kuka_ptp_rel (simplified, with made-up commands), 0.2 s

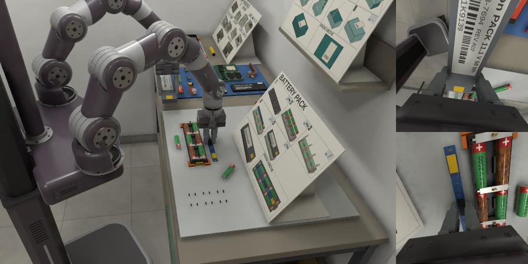R joints -5 26 39 79 0 36 -60, 476 -154 24, 0 0 -100, -90 43 0, 17. L joints 2 32 23 82 22 55 -132, 472 133 87, -15 -31 -94, 90 -43 0, 59. Torso joints 687. Base. Camera -123 -879 781, 48 63 -61, 82 -58 4

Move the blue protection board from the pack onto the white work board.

R: PTP_REL {A1 0.00, A2 0.05, A3 -0.01, A4 -0.04, A5 -0.02, A6 -0.02, A7 0.01}
R: GRIP(28.2)
L: GRIP(48.8)
